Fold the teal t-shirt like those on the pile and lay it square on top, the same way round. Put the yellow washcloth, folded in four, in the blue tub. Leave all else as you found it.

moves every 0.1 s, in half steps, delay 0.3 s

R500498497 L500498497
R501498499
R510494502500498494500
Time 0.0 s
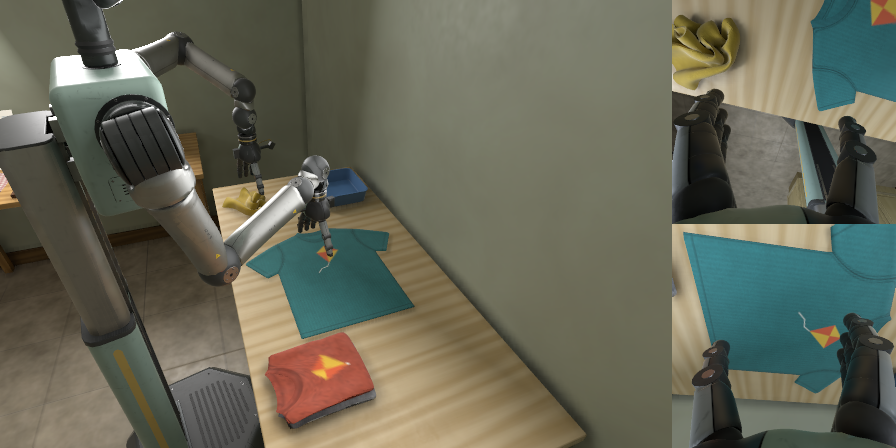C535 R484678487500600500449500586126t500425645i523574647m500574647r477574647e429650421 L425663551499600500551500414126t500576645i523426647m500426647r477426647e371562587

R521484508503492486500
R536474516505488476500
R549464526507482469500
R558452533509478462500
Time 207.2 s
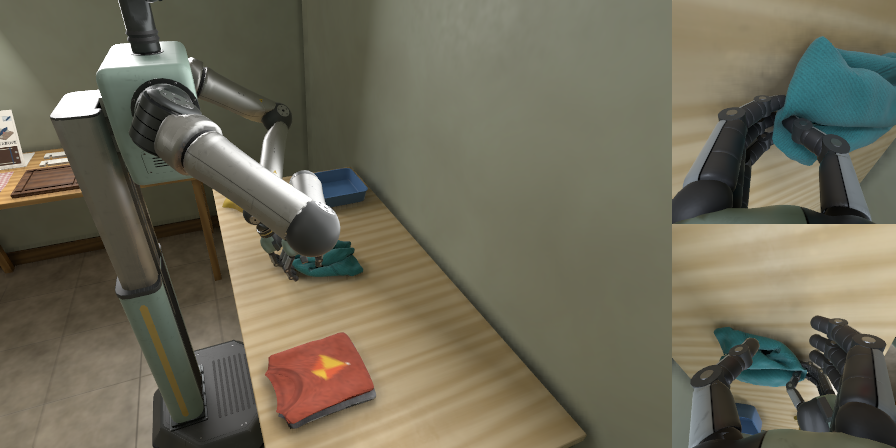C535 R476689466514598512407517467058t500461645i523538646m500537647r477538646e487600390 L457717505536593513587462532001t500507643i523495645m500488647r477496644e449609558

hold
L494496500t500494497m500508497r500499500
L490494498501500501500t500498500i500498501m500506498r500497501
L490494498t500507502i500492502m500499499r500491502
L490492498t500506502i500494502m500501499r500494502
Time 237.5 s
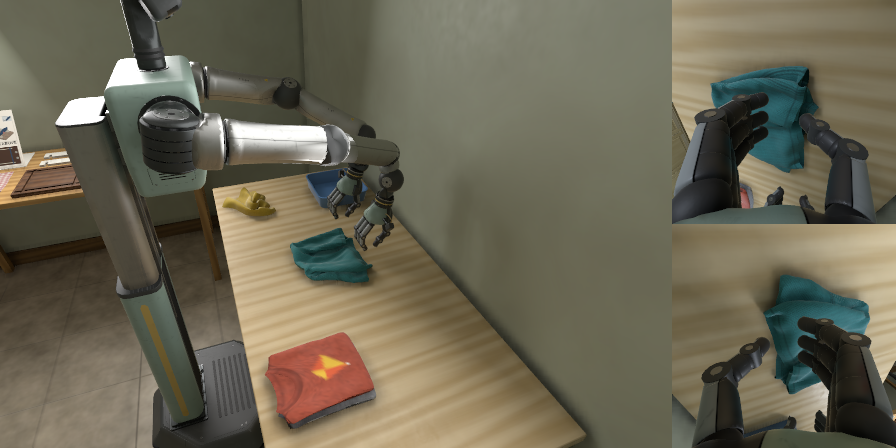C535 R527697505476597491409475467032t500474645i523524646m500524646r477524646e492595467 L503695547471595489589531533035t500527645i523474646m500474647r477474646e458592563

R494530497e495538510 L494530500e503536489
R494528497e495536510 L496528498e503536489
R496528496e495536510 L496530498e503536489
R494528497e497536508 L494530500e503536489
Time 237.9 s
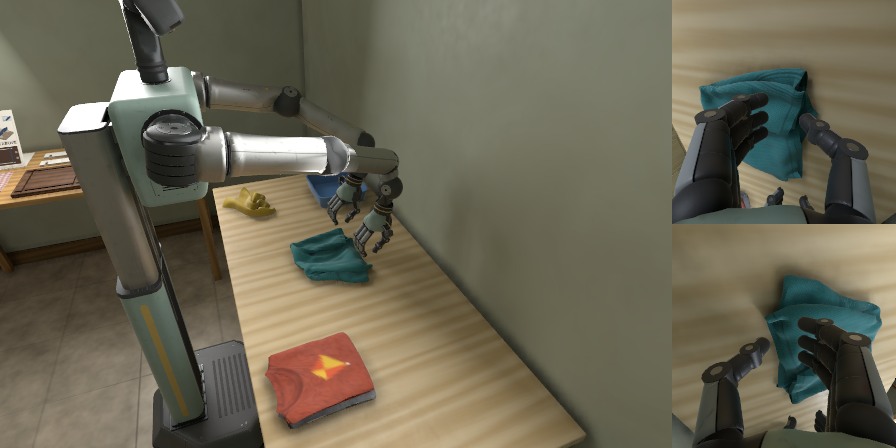C535 R527704505476597491409475467032t500474645i523524646m500524646r477524646e492602467 L503702547471595489589531533035t500527645i523474646m500474647r477474646e458599563

R493528495e495536507 L494528500e503536492
R493518495e503530503 L494518500e502530496
R494506497e501516501 Le502518496
Re500506506 L496498498
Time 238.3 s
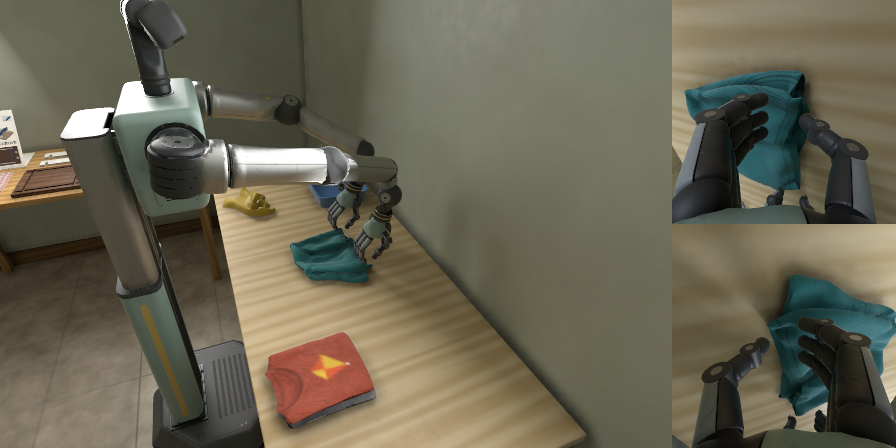C535 R527711505476597491409475467032t500474645i523524646m500524646r477524646e492609467 L503709547471595489589531533035t500527645i523474646m500474647r477474646e458605563

hold
hold
hold
R494504497 L496504498
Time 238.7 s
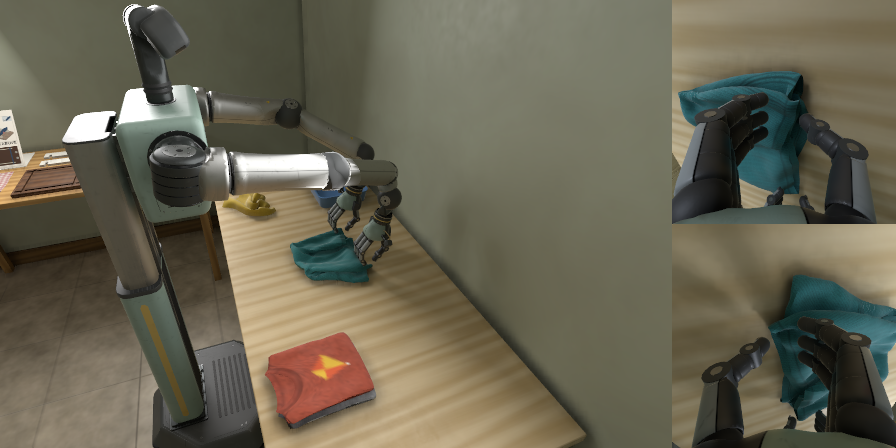C535 R527712505476597491409475467032t500474645i523524646m500524646r477524646e493610465 L503710547471595489589531533035t500527645i523474646m500474647r477474646e458607564

R494508497 L497510500
R494514497e491512519 L497514500
R494518497e486516521 L497518500
R494518497500500500500e484520523 L497518500
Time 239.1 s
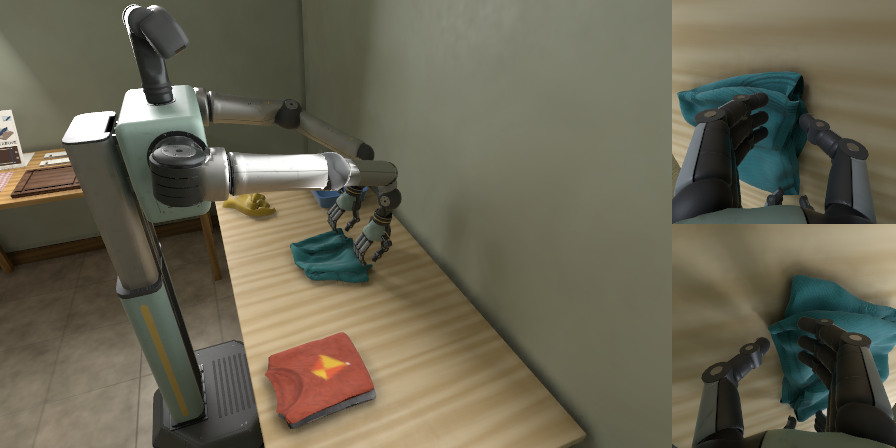C535 R527713505476597491409475467032t500474645i523524646m500524646r477524646e493611466 L503711547471595489589531533035t500527645i523474646m500474647r477474646e458608563

R496516498e484520523 L497516500
R496510498500500500500e484516521 L494512500
R494506497e487514515 L494508500
Re491512511
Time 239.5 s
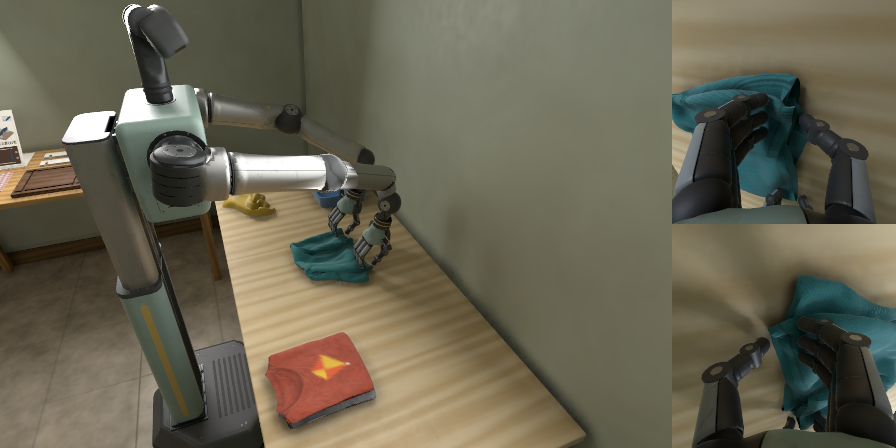C535 R527717505476597491409474467032t500474645i523524646m500524646r477524646e491614469 L504715548471595489589531533035t500527645i523474646m500474647r477474646e459611560

hold
hold
R493500495
Rt500502500i500499500m500499500r500499500 Lt500499500i500501500m500502500r500501500
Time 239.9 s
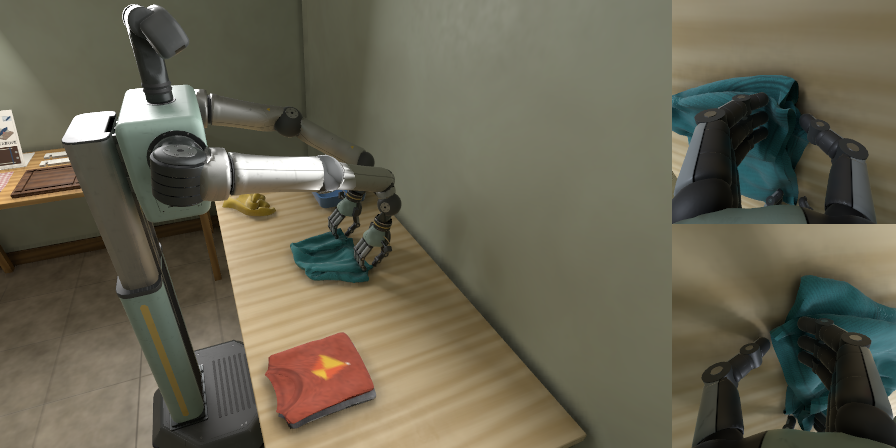C535 R527718505476597491409474467032t500474645i523524646m500524646r477524646e489615470 L504716548471595489589531533035t500527645i523474646m500474647r477474646e459612559

L494498500m500501500
Rt500506499i500497500m500498500r500497500 Lt500494499i500503500m500503500r500503500
Rt500510497i500495499m500495499r500495499 Lt500500501i500499500m500500501r500499500
R493500495t500510497i500495499m500495499r500495499 Lt500496500i500502500m500502500r500502500
R493500495t500510497i500494499m500494499r500494499 L493496498t500492498i500505499m500505499r500505499
Rt500495502i500500501m500500501r500501501 Lt500487496i500508499m500508498r500508499
Ri500502501m500502501 Lt500488496i500507498m500508498r500507498
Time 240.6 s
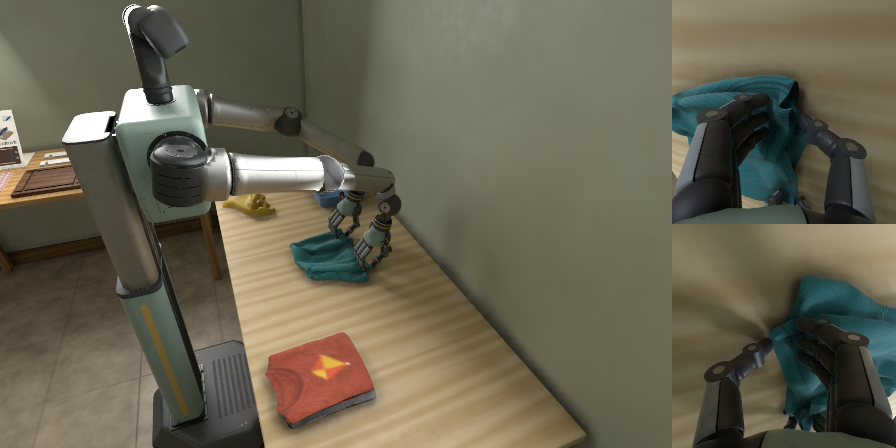C535 R527718505476597491409474467022t500481643i523521646m500521646r477520646e489615471 L504716548471595489589531533031t500525645i523475646m500476647r477475646e458612559

Lt500493498i500505499r500505499
Rt500498501i500500501m500500501r500500501 L493498498i500504500m500504500r500504500
Rt500501500i500499500m500499500r500499500 Lt500500501i500502500m500502500r500502500
R494500497t500505499i500497499m500497499r500496499 Lt500497500i500503500m500503500r500503500
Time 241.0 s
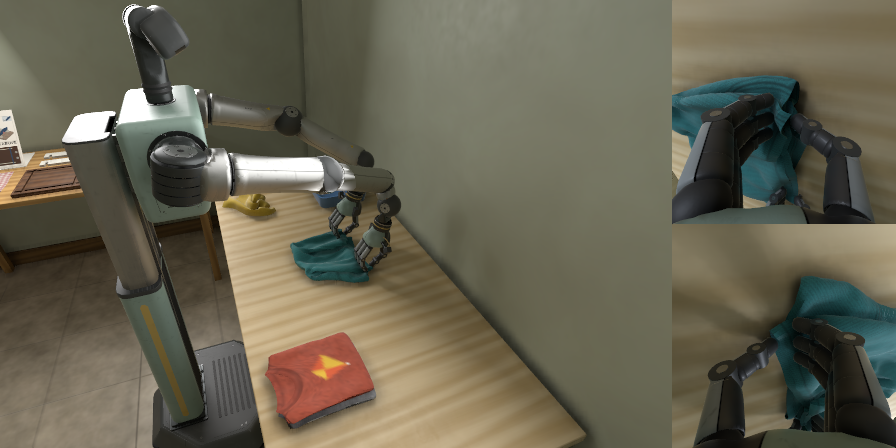C535 R527719505476597491409474467020t500482644i523519646m500519646r477519646e489615470 L504716548471595489589531533013t500514642i523482645m500483645r477482645e458612560

Rt500509497i500494498m500495498r500494498 Lr500503500
Rt500511496i500494498m500494498r500494498 L493496498t500499500r500502500
Ri500495499m500495499r500495499 Lt500501501
Rt500506498i500496499m500496499r500496499 Lt500500501r500501500
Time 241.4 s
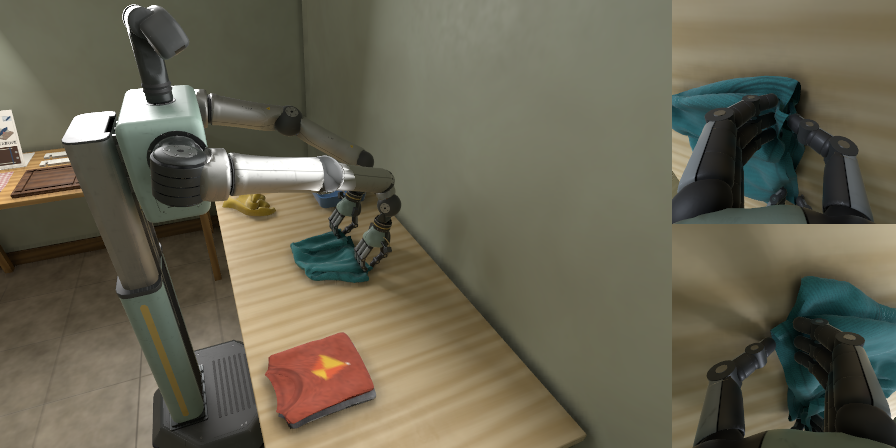C535 R527719505476597491409474467017t500483644i523518646m500518646r477518646e489616471 L503716547471595489589531533008t500512642i523485645m500486645r477485645e458612560

R493498495i500497500m500496500 Lt500500501
Rt500503500i500497500r500497500 L493498498t500497499i500502500m500503500r500503500
R494500497 Lt500494497i500504499m500504499r500504499
Rt500503500i500497500m500497500r500497500 Li500504499m500504499r500504499
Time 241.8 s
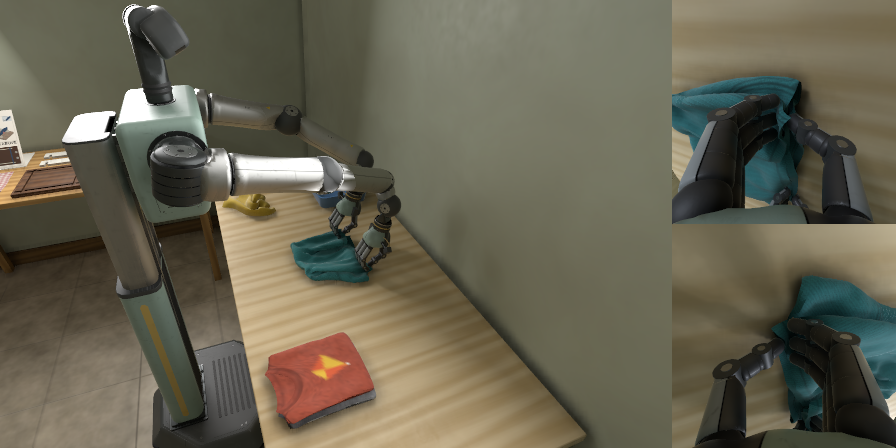C535 R527719505476597491409474467003t500492640i523512645m500513644r477512645e489616471 L503716547471595489589531533007t500512642i523486645m500487645r477487645e458612561

Lt500495498m500504499
R495496494500500500500t500501501m500498500 Lt500497500m500503500
Rt500503500i500498500m500496499r500498500 L494498497t500496499i500502500m500504499
R495498494 Li500502500r500502500
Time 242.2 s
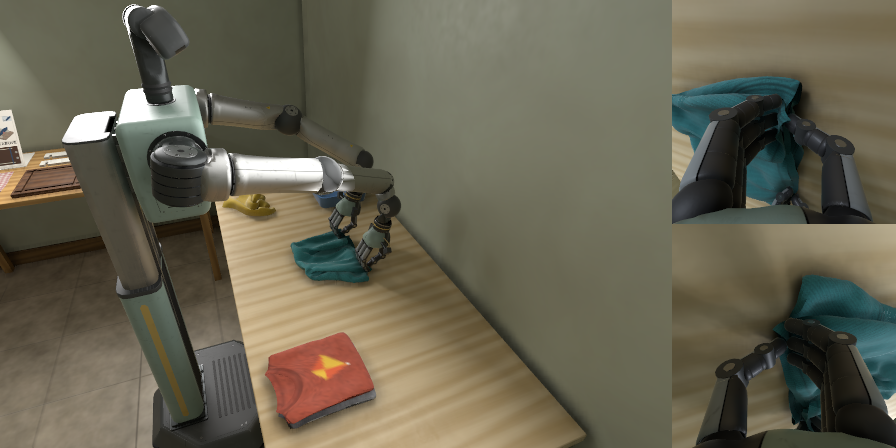C535 R527719505476597491409474467000t500494641i523509645m500511645r477509645e488616471 L503716547471595489589531533002t500508641i523489644m500489645r477490645e458611562

Rt500502500m500497499 L493496498t500495498i500502500m500505498
Ri500499500m500496499r500499500 Li500502500r500502500
Rt500503499i500498500m500495499r500498500
Lm500506498r500502499
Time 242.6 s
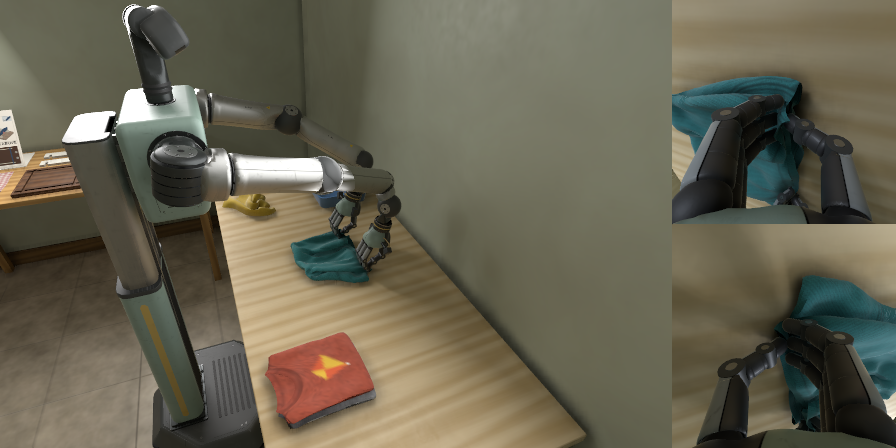C535 R527719505475597491409474467000t500495642i523507645m500511646r477507645e489616471 L503716547471595489589531533001t500508641i523491644m500489646r477491645e458611562

R494498497t500505498i500498499m500494498r500498499 L493498498i500501500
R494500497t500506497i500498499r500498499
Rm500493498 Lt500495498i500501500r500501500
hold
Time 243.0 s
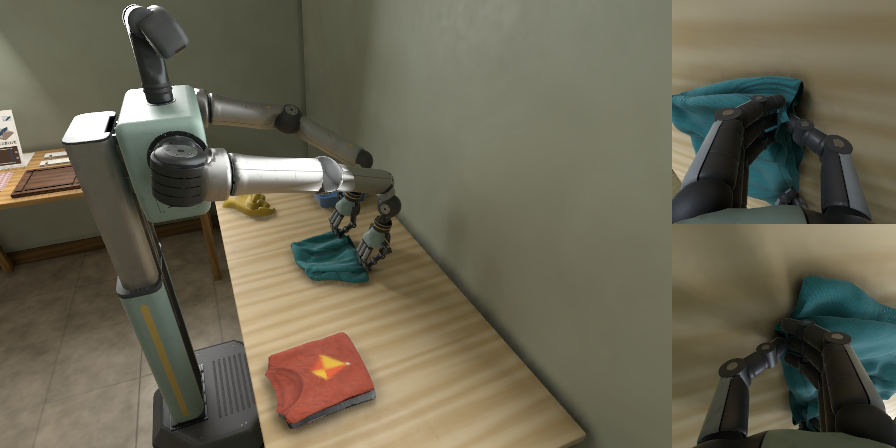C535 R527720505475597491409474467000t500495642i523506645m500510646r477505645e488616472 L502716547471595489589531533001t500507642i523493644m500489646r477493644e458611563

R493498495t500505498i500499500r500499500
Lt500494498i500501500
Ri500499500r500499500
Ri500499500m500493497r500499500 Lm500507498r500501500
hold
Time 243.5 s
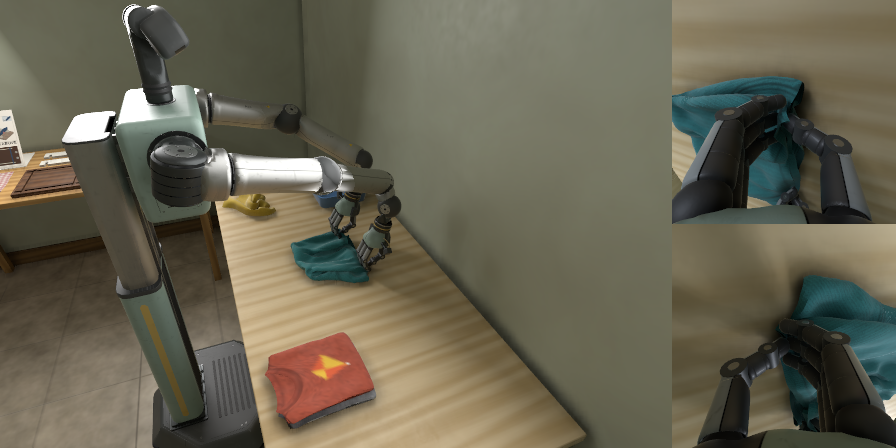C535 R527720505475597491409474467000t500498641i523504644m500509646r477504644e488617472 L502716547471595489589531533001t500507642i523493644m500489646r477493644e458611563

Ri500499500r500499500 Li500501500m500508498
Rt500504498 Lr500501500
R492494494e506494492 L493494498t500494498
R489486494500500497500r500499500e521480475 L492488497501500499500t500493497i500502499
R489474494502500496500e533464456 L492480497503500497500m500508497r500502499
R485464492503500494500e536460442 L489472497503500494500m500509497e493474531
R483458491503500492500 L486466497503500492500i500501500e491462541
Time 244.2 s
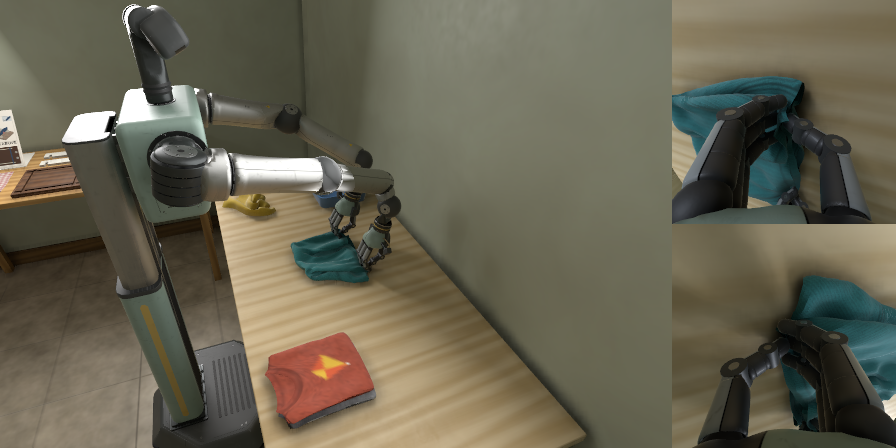C535 R526719505476597491409474467000t500498641i523503644m500510647r477503644e491614469 L502715547471595489589531533001t500507642i523494645m500488647r477494644e458610565

R481456491503500492500t500504499 L483466494503500492500r500501500e490462536
R478458491503500494500m500492497 L482468495502500493500
R479460489503500494500 L482468498502500493500
R481464488503500494500t500505498i500499500 L482472498502500493500t500493497
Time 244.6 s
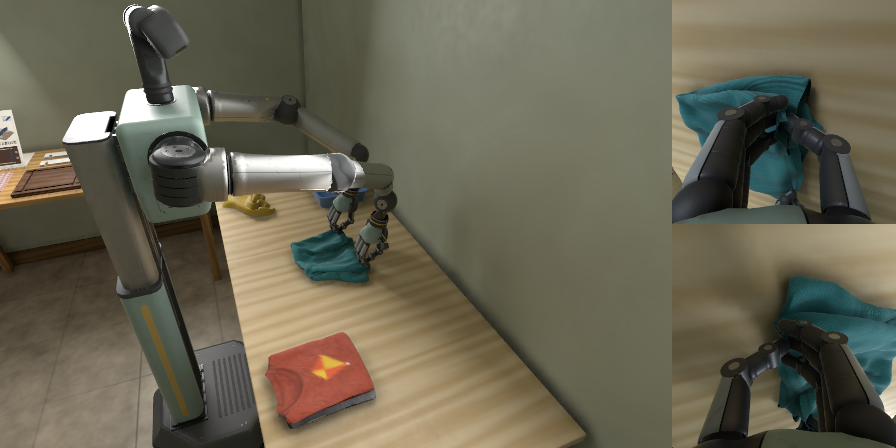C535 R524712504481598493408480466000t500498641i523503644m500510647r477502644e499605454 L500709546475597492591526533001t500507642i523495644m500488647r477496644e455603574

R486480491m500491497r500499500 L487484498
hold
Ri500499500
R499498499500500500500t500504499
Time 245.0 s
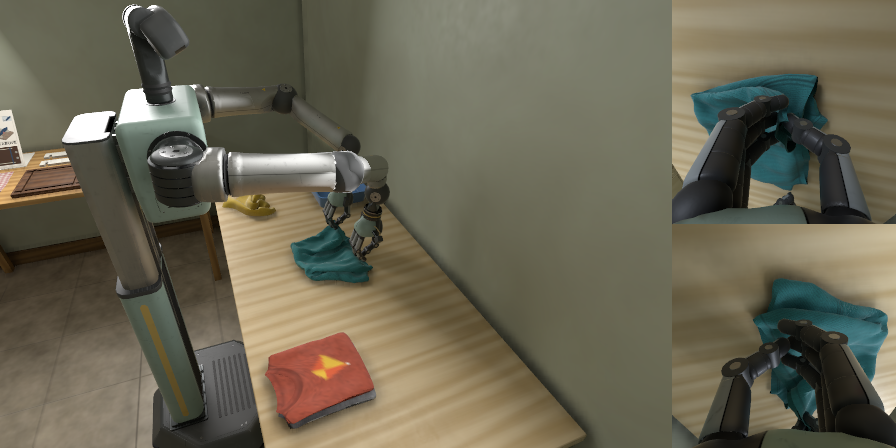C535 R520704501485599495407484466000t500499641i523502644m500510647r477502644e502600445 L497704546481598493592520534001t500507643i523496644m500488647r477496644e452599581

Rt500498502i500503502m500494498r500503502
R497498500t500496502i500504502m500496499r500504502 L496494498
R499500501t500494502i500505502m500497499r500505502 L494490500500500497500
R501500501500500503500t500492502i500506501m500500499r500506501 L493484501
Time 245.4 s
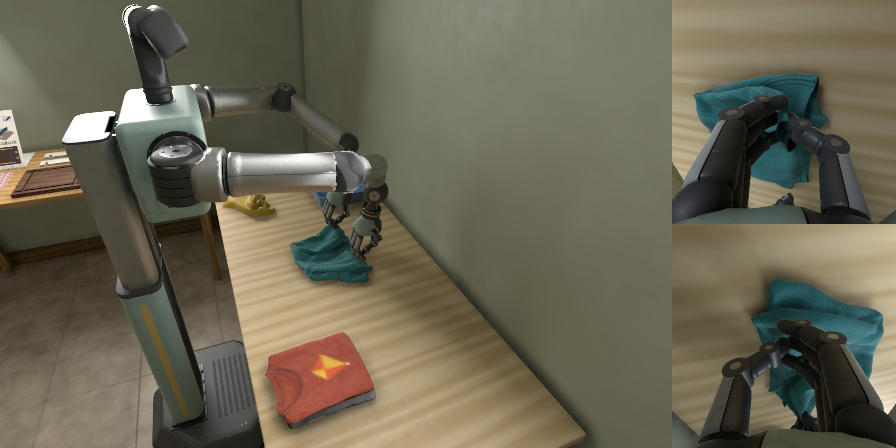C535 R520704501485599495407484466000t500498642i523502644m500511648r477501644e502600445 L497704546480598493592521534001t500507643i523496644m500488647r477496644e452599580

R504500504498500504500t500490502i500508501m500503499r500508501 L490478501502500496500
R505502506t500494501i500504500m500501499r500504500 L490474501502500496500
R503502506498500504500t500493500i500505500m500504500r500505500 L489474502502500496500
R504500504498500504500t500497500i500502500m500502500 L489474502502500496500
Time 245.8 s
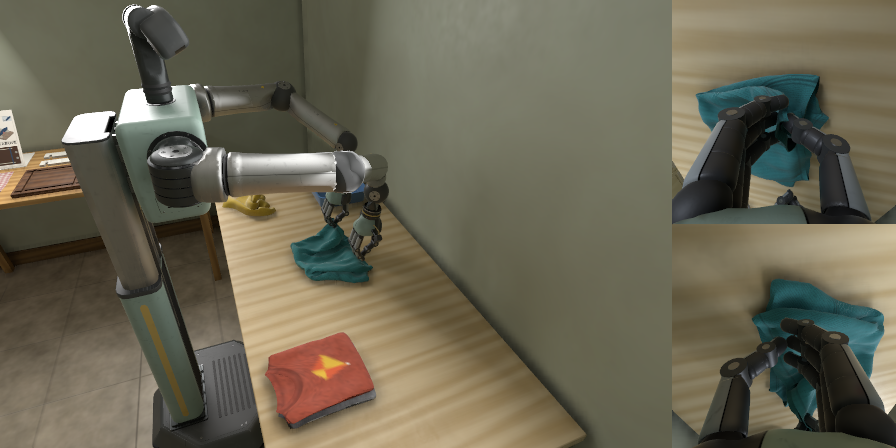C535 R521704502484599495408483466000t500492644i523507646m500510647r477507646e501600447 L496701546482598494592519534001t500507643i523496644m500488647r477496644e451597583

R504500504t500495500i500505500m500505500r500506500 L490474501502500496500
R506502503497500503500t500497500i500503500m500503500r500503500 L489474502502500496500
R506502503498500504500t500494500i500506500m500505500r500505500 L490474501502500496500t500493497e492480512
R504502504498500504500t500497500i500503500m500503500r500503500 L490474504502500496500e493476510
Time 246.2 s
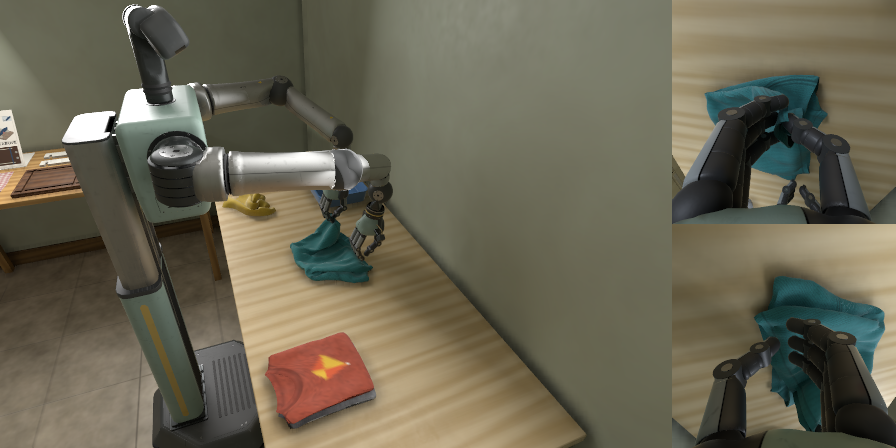C535 R522705503481598494408480466010t500485645i523512646m500513647r477513646e500601452 L494696547485599495593516534001t500507643i523496644m500488647r477496644e448593587

R503500503498500504500t500495500i500505500m500505500r500505500 L489474502502500496500i500501500e491478511
R503500503t500497500i500503500m500503500r500503500 L490474501502500496500r500501500e493480510
R503502503499500501500t500494500i500506500m500505500r500505500 L490476501502500496500m500510497e494482505
R503500503500500503500t500497500i500503500m500503500r500503500 L492480500e494478505
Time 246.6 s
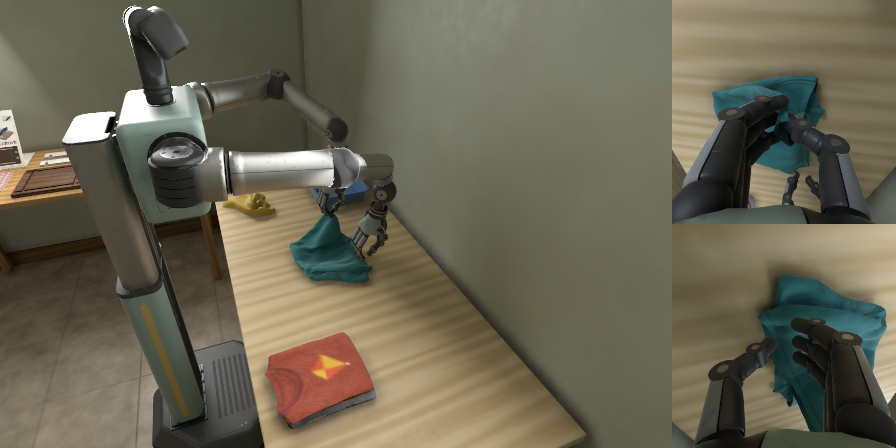C535 R524706504478597492409477467019t500481645i523517646m500518647r477517646e498603458 L492691548489599496593512534001t500506643i523496644m500488647r477496644e446588590

R500500500t500495500i500505500m500505500r500505500 L492486500t500492496
R500498500499500501500t500494500i500506500m500506500r500506500 L497490500500500500500
L499494499r500501500
hold
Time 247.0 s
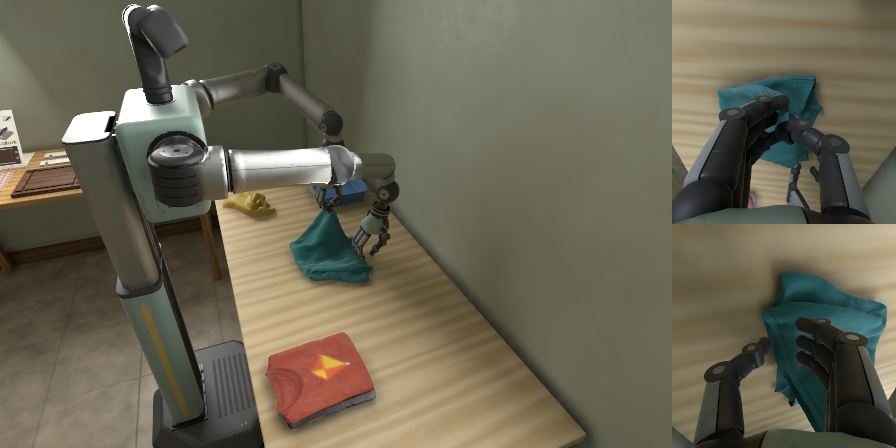C535 R525706505476597492409475467028t500476645i523522646m500522647r477522646e496604462 L491687548491600497593509534000t500507643i523497644m500488647r477496644e444584592

hold
Li500501500
hold
hold
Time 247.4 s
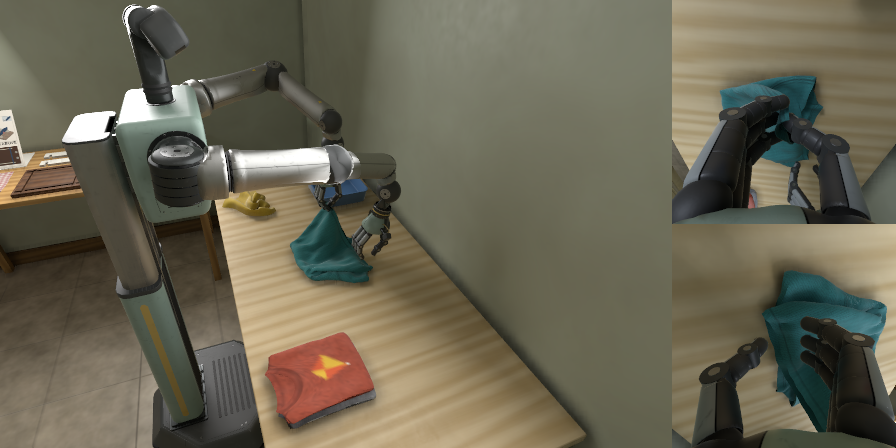C535 R525706506475597491409474467039t500471645i523528646m500528647r477527646e495605464 L491686548491600497593509534000t500506643i523497644m500488647r477497644e444584592

R499498499 L501500499
L501500499500500497500
L499498499
R496498496 L497498497500500500500
hold
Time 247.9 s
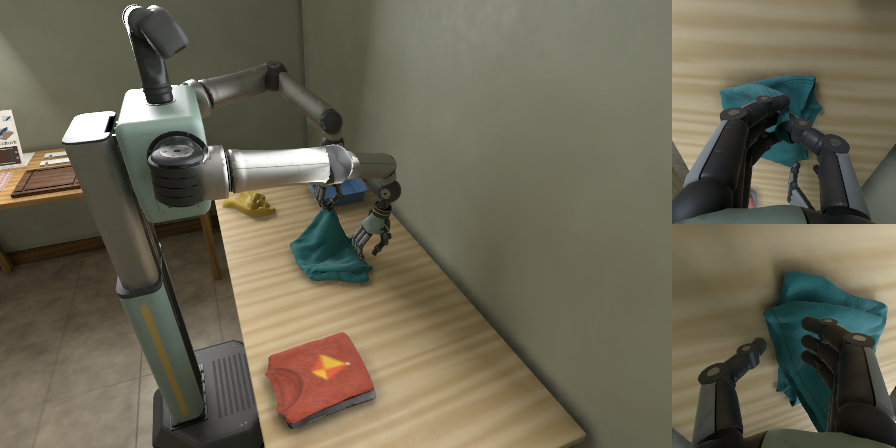C535 R526706506476597491409474467039t500471645i523528646m500528647r477527646e495605465 L491686548492600497594509534000t500506643i523497644m500488647r477497644e444584592

L499498499
hold
hold
R493512495502500496500
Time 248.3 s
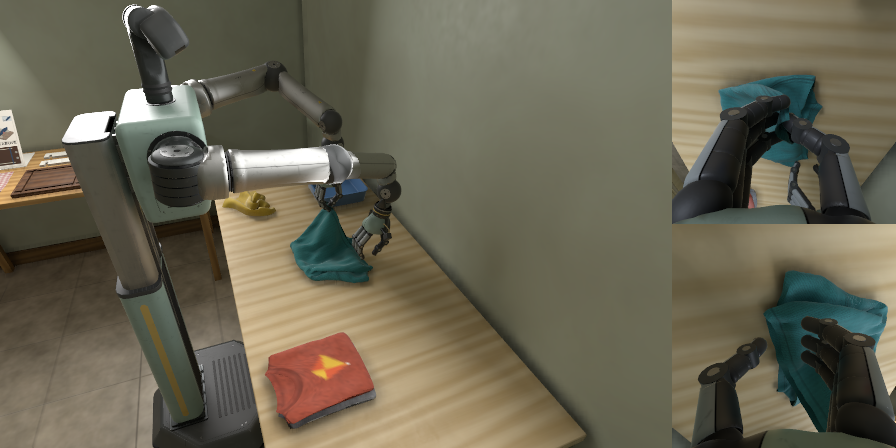C535 R526706506476597491409474467039t500471645i523528646m500528647r477527646e495605465 L491686548492600497594509534000t500506643i523497644m500488647r477497644e444584592

R490526495503500494500t500499500r500501500
R489534494503500492500 L497498497
R490534495503500492500
R493532495503500492500
R492528497505500493500
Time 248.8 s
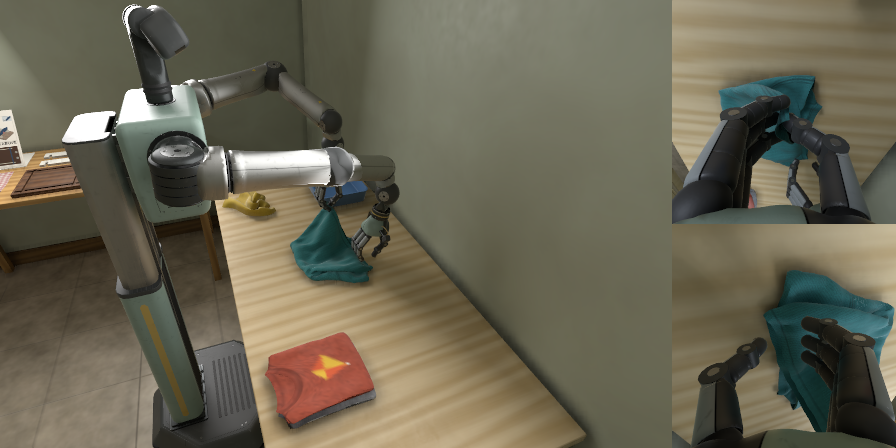C535 R525710506478597492409477467040t500470645i523528646m500528647r477528646e496607460 L491686548492600497594509534000t500506643i523497644m500488647r477497644e444584592

R493518498
hold
hold
R497498497
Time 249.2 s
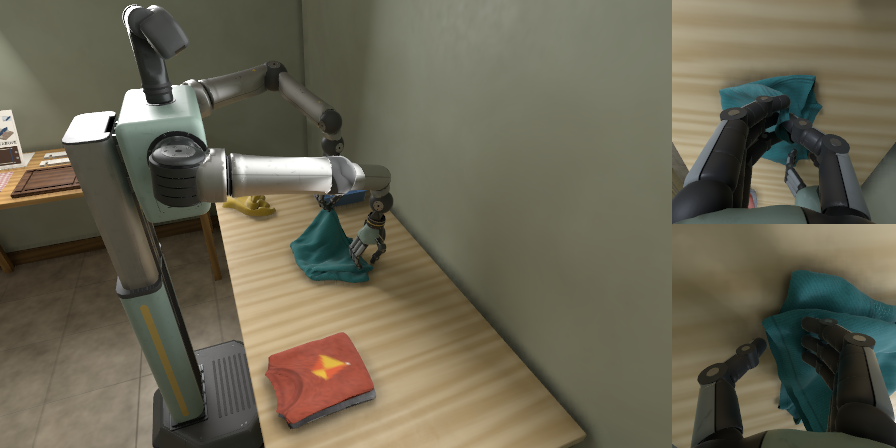C535 R524717505483598494408482466040t500470645i523528646m500528647r477528646e497610456 L491686548492600497594509534000t500506643i523497644m500488647r477497644e444584592

hold
hold
hold
R497500497
R496504498
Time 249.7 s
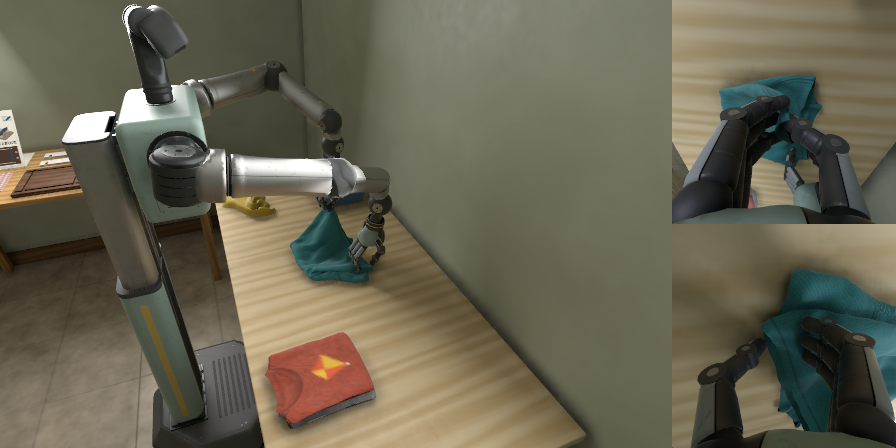C535 R524718505484598495408483466040t500470645i523528646m500528647r477528646e497610456 L491686548492600497594509534000t500506643i523497644m500488647r477497644e444584592

R496504498
R496504498499500499500
hold
R497502497
Rm500501500
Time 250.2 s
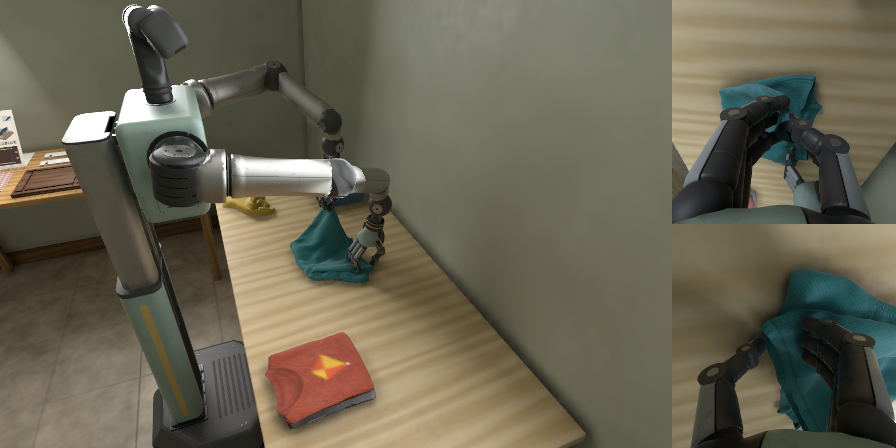C535 R524718505484598494408483466040t500470645i523528646m500528647r477528646e497610457 L491686548492600497594509534000t500506643i523497644m500488647r477497644e444584592

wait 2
Rt500501501i500498500m500498500r500498500
R494502497t500502500i500499500r500499500
Rt500506498i500497499m500496499r500497499
R494504497t500512497i500494499m500493499r500494499
Rt500512497i500494499r500494499
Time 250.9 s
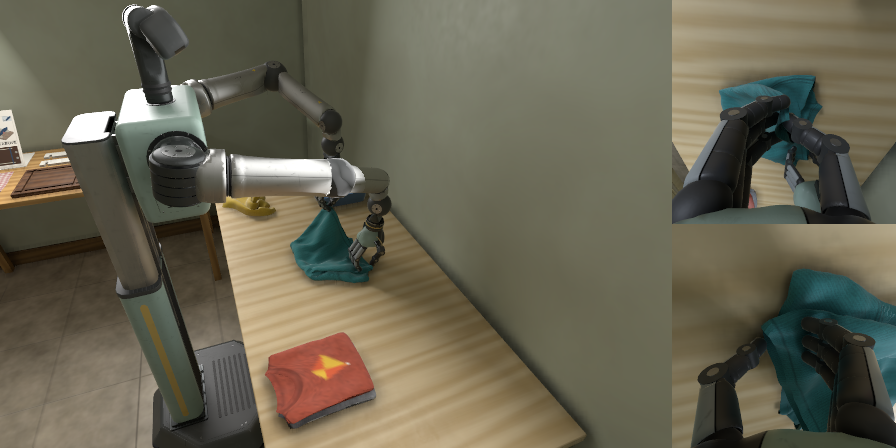C535 R524719505484599494407483466039t500471645i523527646m500528647r477527646e497610457 L491686548492600497594509534000t500506643i523497644m500488647r477497644e444584592

R496500496t500510498i500494499m500494499r500494499
R496500496t500507499i500495499m500494499r500495499
R497502497t500502500i500496500r500496500
Rt500499501i500498500m500497500r500498500
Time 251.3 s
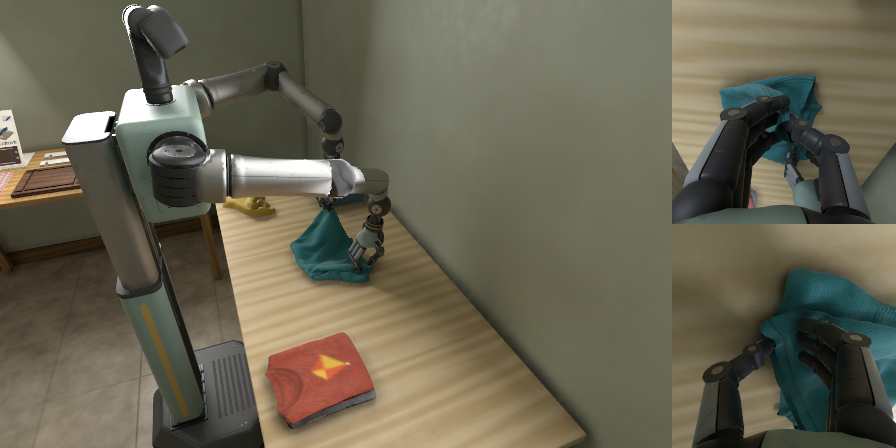C535 R523719505484599494408483466023t500482642i523522645m500523646r477522645e497611457 L491686548492600497594509534000t500506643i523497644m500488647r477497644e444584592

R497502497t500497502i500499501r500499501
Rt500497502i500500501m500499501r500500501
R499504499t500497502
hold
R497504497t500497501i500501500m500500501r500501500
Rt500495501i500502500m500501500r500502500
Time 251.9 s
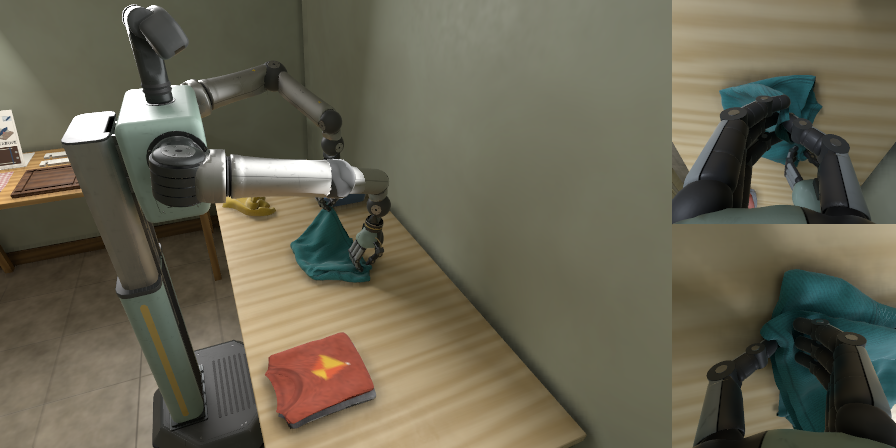C535 R523719505484598494408483466020t500482643i523519646m500520646r477519646e497611457 L491686548492600497594509534000t500506643i523497644m500488647r477497644e444584592

R497502497t500494501i500503500m500502500
Ri500503501m500502501r500502501
Rt500494501m500502501r500502501
Rt500497501i500500501m500500501r500500501
R494504497t500501500i500499500r500499500
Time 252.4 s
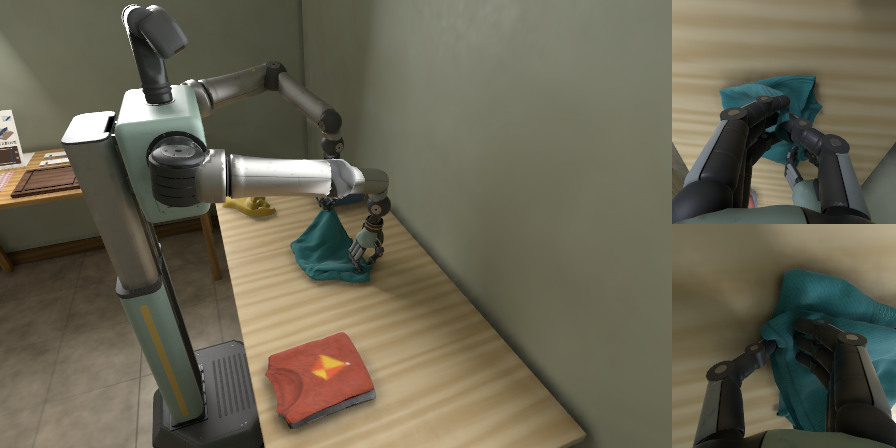C535 R523719505484599494408483466024t500480644i523521646m500521646r477521646e497611457 L491686548492600497594509534000t500506643i523497644m500488647r477497644e444584592

Rt500506499i500496499m500497500r500496499
Rt500511497i500494498m500495499r500494498
R496502498t500511496i500494498r500494498
R497502497t500509497i500495499m500495499r500494499
R497502497t500506498i500496499m500495499
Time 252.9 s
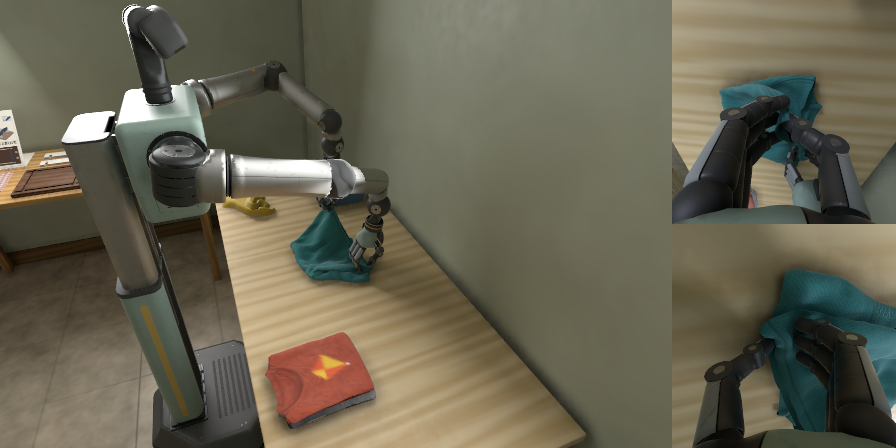C535 R523719505484599494407483466021t500481644i523520646m500520646r477520646e497611456 L491686548492600497594509534000t500506643i523497644m500488647r477497644e444584592

Rm500495499r500496499
R497502497t500503500i500497500
R497504497t500503500i500497500m500496500r500497500
Rt500502500
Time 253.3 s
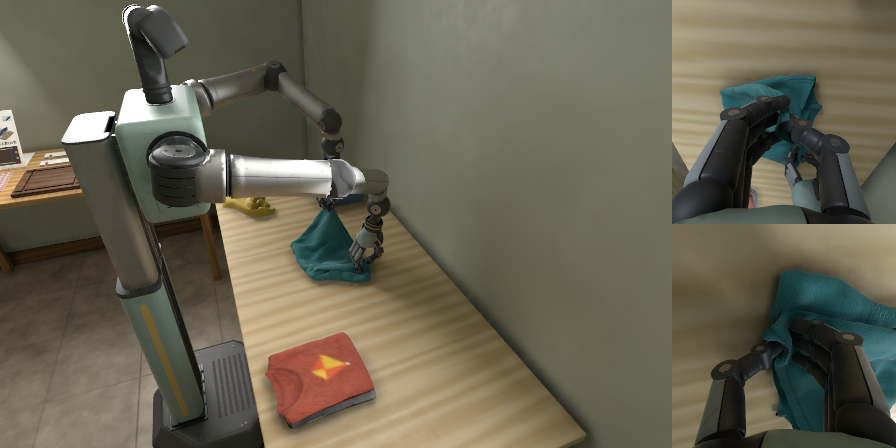C535 R523719505484598494408483466008t500491641i523515645m500516645r477514645e497611456 L491686548492600497594509534000t500506643i523497644m500488647r477497644e444584592

Rt500500501
Rt500501501i500498500m500496500r500497500
R497504497t500502500i500498500
Rt500503499i500497500m500495500r500497499
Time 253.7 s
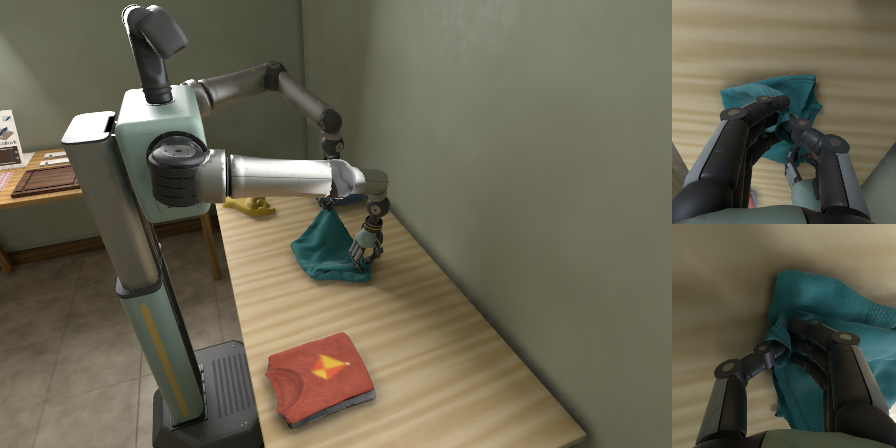C535 R522719505484598494408483466004t500492641i523512645m500514645r477512645e497611456 L491686548492600497594509534000t500506643i523497644m500488647r477497644e444584592

R497502497t500504498i500496499m500495499r500496499
Rt500504498m500495499
R497504497m500495499
Rt500504499i500498500
R497502497
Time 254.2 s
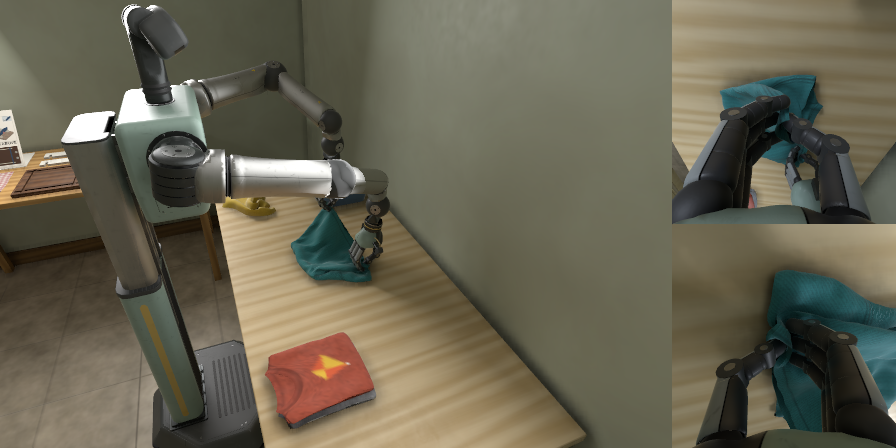C535 R522719505484598494408483466001t500494641i523510645m500513645r477510645e497611456 L491686548492600497594509534000t500506643i523497644m500488647r477497644e444584592

Ri500498500m500495499r500498500
R497504497t500505498m500494499
Ri500497499r500497499
hold
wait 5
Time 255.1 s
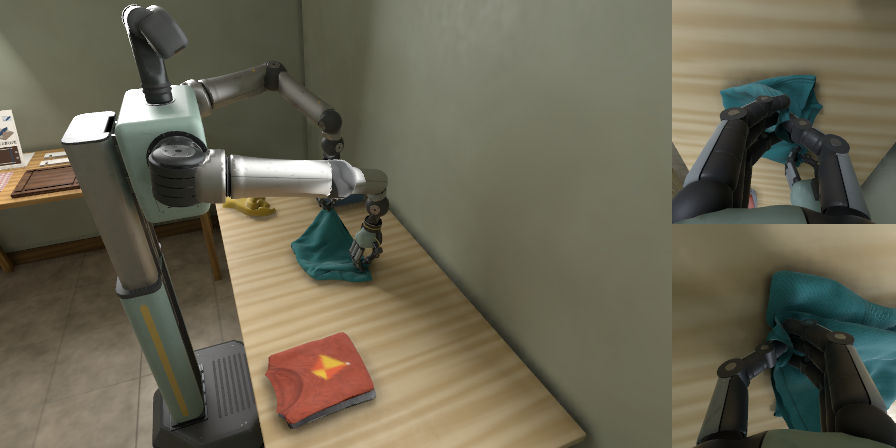C535 R522719505484598494408483466001t500494642i523508645m500512646r477507644e497610455 L491686548492600497594509534000t500506643i523497644m500488647r477497644e444584592

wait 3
R494494497
R492482494501500499500
R489468494
R486456491503500497500t500506498m500494498
R483452488502500496500
R483454488502500496500r500499500
R481456488i500498500m500493498
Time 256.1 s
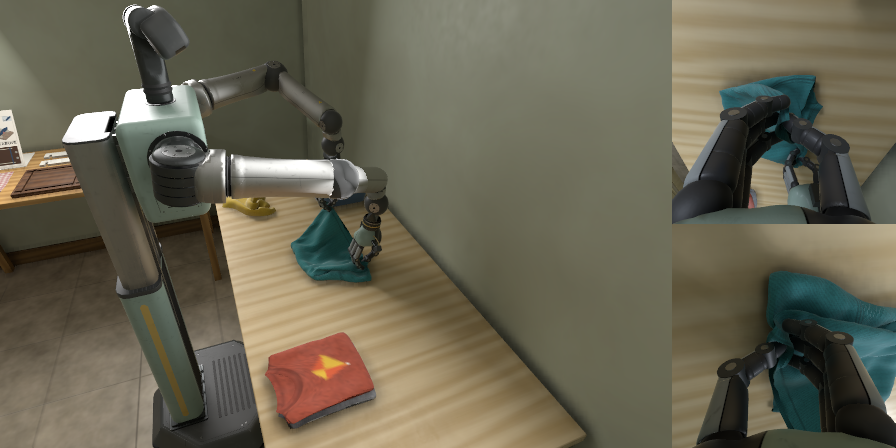C535 R521714504485599495407484466001t500494642i523507644m500512646r477506644e500606449 L491686548492600497594509534000t500506643i523497644m500488647r477497644e444584592

R482456487502500496500r500499500
R481460485t500506497r500499500e505466476
R484466485500500497500e505464485
R485474487500500497500i500498499r500499500e503470489
